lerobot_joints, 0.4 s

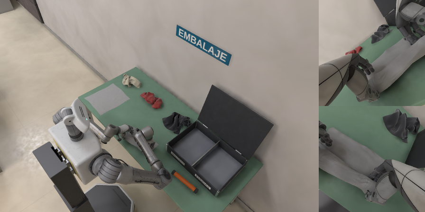R joints 39 28 -62 113 43 -99 76, 470 -47 33, -53 -2 -85, 85 3 -53, 32, tips 14 24 134, 26 72 136, 7 73 135, -12 64 131. L joints 23 44 -76 128 -14 -86 89, 456 145 30, 13 1 -99, -99 -5 -14, 57, tips 13 -14 134, 25 -86 135, 7 -87 135, -11 -87 131. Torso joints 792. Base. Camera -128 -791 1603, 47 47 -75, 73 -69 2
{"right_j1.pos": 38.6, "right_j2.pos": 28.3, "right_j3.pos": -61.8, "right_j4.pos": 113.3, "right_j5.pos": 42.9, "right_j6.pos": -98.7, "right_j7.pos": 75.6, "right_grip.pos": 31, "right_thumb_x.pos": 14.2, "right_thumb_y.pos": 24.4, "right_thumb_z.pos": 134.4, "right_index_x.pos": 25.7, "right_index_y.pos": 72.4, "right_index_z.pos": 136.3, "right_middle_x.pos": 6.8, "right_middle_y.pos": 72.9, "right_middle_z.pos": 135.5, "right_ring_x.pos": -11.6, "right_ring_y.pos": 63.8, "right_ring_z.pos": 130.9, "left_j1.pos": 22.6, "left_j2.pos": 44.4, "left_j3.pos": -76.2, "left_j4.pos": 127.6, "left_j5.pos": -13.9, "left_j6.pos": -86.2, "left_j7.pos": 89.4, "left_grip.pos": 55, "left_thumb_x.pos": 12.6, "left_thumb_y.pos": -13.8, "left_thumb_z.pos": 133.9, "left_index_x.pos": 24.9, "left_index_y.pos": -86.2, "left_index_z.pos": 135.3, "left_middle_x.pos": 6.9, "left_middle_y.pos": -86.9, "left_middle_z.pos": 135.4, "left_ring_x.pos": -11.4, "left_ring_y.pos": -87.2, "left_ring_z.pos": 131.5, "t1.pos": 792.0, "forward.pos": 0.0, "left.pos": 0.0, "turn_left.pos": 0.0}

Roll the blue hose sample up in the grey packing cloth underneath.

{"right_j1.pos": 39.8, "right_j2.pos": 27.3, "right_j3.pos": -59.9, "right_j4.pos": 109.7, "right_j5.pos": 49.3, "right_j6.pos": -99.8, "right_j7.pos": 73.3, "right_grip.pos": 17, "right_thumb_x.pos": 17.1, "right_thumb_y.pos": 49.5, "right_thumb_z.pos": 127.5, "right_index_x.pos": 23.7, "right_index_y.pos": 56.4, "right_index_z.pos": 131.8, "right_middle_x.pos": 6.2, "right_middle_y.pos": 64.9, "right_middle_z.pos": 133.0, "right_ring_x.pos": -11.6, "right_ring_y.pos": 63.7, "right_ring_z.pos": 131.0, "left_j1.pos": 20.7, "left_j2.pos": 44.2, "left_j3.pos": -77.4, "left_j4.pos": 126.0, "left_j5.pos": -21.5, "left_j6.pos": -84.4, "left_j7.pos": 91.3, "left_grip.pos": 53, "left_thumb_x.pos": 12.5, "left_thumb_y.pos": -15.7, "left_thumb_z.pos": 133.9, "left_index_x.pos": 24.9, "left_index_y.pos": -86.4, "left_index_z.pos": 135.3, "left_middle_x.pos": 6.9, "left_middle_y.pos": -87.0, "left_middle_z.pos": 135.3, "left_ring_x.pos": -11.4, "left_ring_y.pos": -87.4, "left_ring_z.pos": 131.5, "t1.pos": 792.0, "forward.pos": -0.1, "left.pos": 0.0, "turn_left.pos": 0.0}
